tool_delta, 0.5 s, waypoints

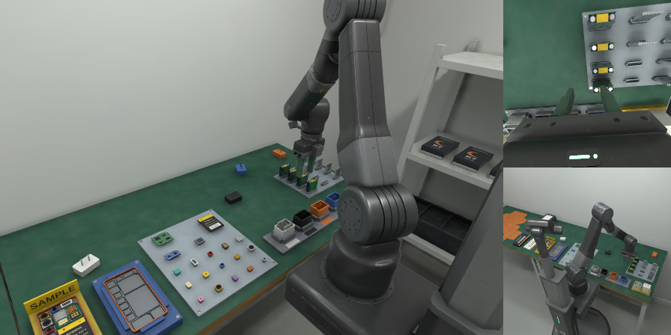R 220 545 977, 0 100 -1, 74 1 67, 49. Base. Camera 643, 3 48 87, 100 -6 0

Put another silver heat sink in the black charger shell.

R561601508499500500500 B500500500
